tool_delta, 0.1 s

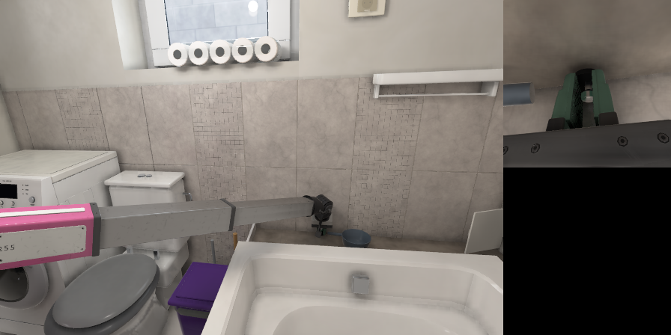R 314 725 1160, 9 94 33, -98 2 21, 15. Camera 754, -1 31 95, 100 4 0

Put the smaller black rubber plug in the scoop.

R501498471500500501485
